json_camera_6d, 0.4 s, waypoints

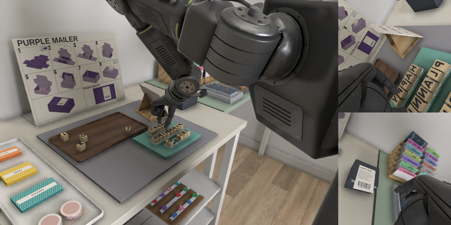R 233 -196 976, -9 90 43, -37 -43 82, 81, tips 13 -10 103, 18 89 104, 3 90 105, -11 90 102, -24 88 86. L -21 35 846, -18 93 31, 58 35 -73, 14, tips 12 -21 105, 13 -58 106, 6 -38 59, -8 -34 54, -18 -33 47. Base. Camera 1275, 9 -90 -43
{"right": {"position": [0.233, -0.196, 0.976], "rotation": [-0.924, 0.087, -0.372, -0.371, -0.430, 0.823], "gripper": 0.081, "thumb": [0.013, -0.010, 0.103], "index": [0.018, 0.089, 0.104], "middle": [0.003, 0.090, 0.105], "ring": [-0.011, 0.090, 0.102], "little": [-0.024, 0.088, 0.086]}, "left": {"position": [-0.021, 0.035, 0.846], "rotation": [0.792, -0.055, 0.608, 0.585, 0.355, -0.729], "gripper": 0.014, "thumb": [0.012, -0.021, 0.105], "index": [0.013, -0.058, 0.106], "middle": [0.006, -0.038, 0.059], "ring": [-0.008, -0.034, 0.054], "little": [-0.018, -0.033, 0.047]}, "base": [0.000, 0.000, 0.000]}

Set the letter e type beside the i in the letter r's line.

{"right": {"position": [0.231, -0.197, 0.975], "rotation": [-0.925, 0.089, -0.371, -0.371, -0.431, 0.823], "gripper": 0.081, "thumb": [0.013, -0.010, 0.103], "index": [0.018, 0.089, 0.104], "middle": [0.003, 0.090, 0.105], "ring": [-0.011, 0.090, 0.102], "little": [-0.024, 0.088, 0.086]}, "left": {"position": [-0.131, 0.032, 0.860], "rotation": [0.982, 0.021, 0.185, 0.159, 0.426, -0.891], "gripper": 0.014, "thumb": [0.012, -0.021, 0.105], "index": [0.013, -0.057, 0.106], "middle": [0.006, -0.038, 0.061], "ring": [-0.008, -0.034, 0.055], "little": [-0.018, -0.033, 0.048]}, "base": [0.000, 0.000, 0.000]}
